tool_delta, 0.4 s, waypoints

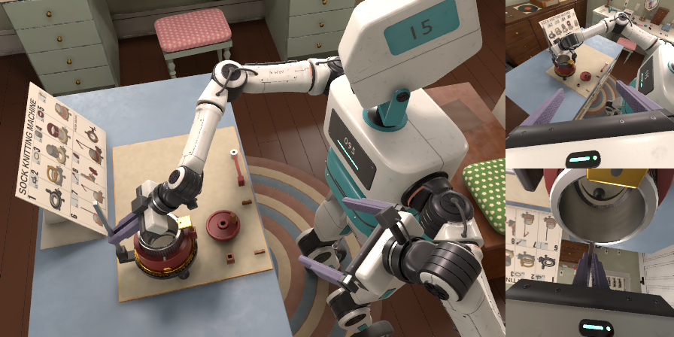R -359 985 546, -75 64 -16, 22 1 -97, 9. L 128 730 410, -48 64 60, 63 -22 75, 128. Base. Camera 1161, -1 79 61, 100 2 0

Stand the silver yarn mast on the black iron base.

R504500503500500501491 L500500500 B500500500
